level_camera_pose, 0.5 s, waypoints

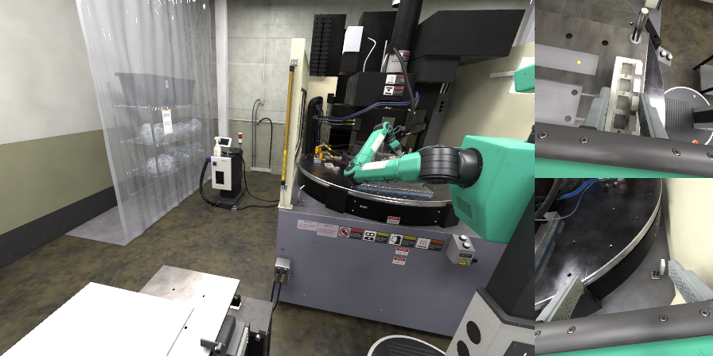R 1293 355 1082, 4 53 85, 100 0 -4, 110. L 816 311 1288, 66 74 -13, -20 0 -98, 36. Base. Camera 1544, 2 35 94, 100 -5 0
R823589520504553585600500496110 L704578572566574487480500402036 B500500500

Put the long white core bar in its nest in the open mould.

L703582571566574487480500402026
